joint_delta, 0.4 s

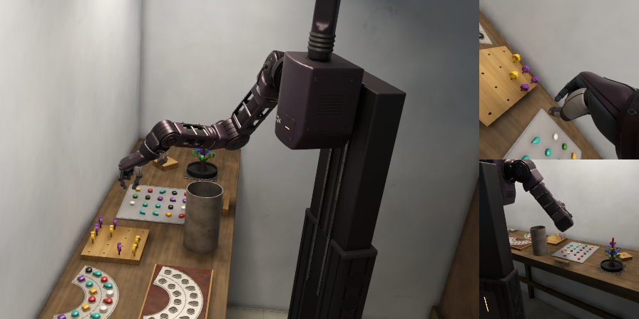R joints 10 32 -18 108 9 -76 34, 483 -243 985, 1 -9 -100, 98 -17 2, 6, tips 12 26 105, 13 53 105, 5 37 62, -8 34 56, -17 33 50. Torso joints 861. Base. Camera 683 1199 1740, -32 -86 -41, -95 31 10

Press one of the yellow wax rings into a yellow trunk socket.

R622380376327411533451501t500499500i500500500m500500500r500499500l500500501 B500500500
